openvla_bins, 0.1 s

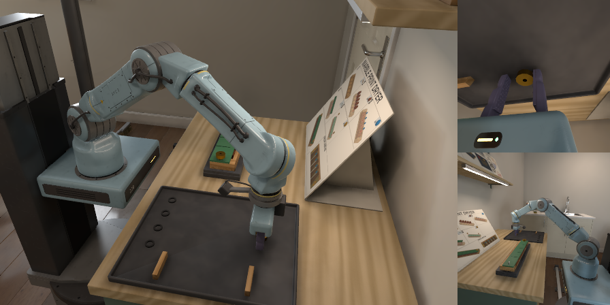R 75 171 779, -2 85 53, 19 -52 84, 40. Base. Camera 575, 2 -85 -53

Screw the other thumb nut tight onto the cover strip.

128 128 128 128 128 128 64 128 128 128
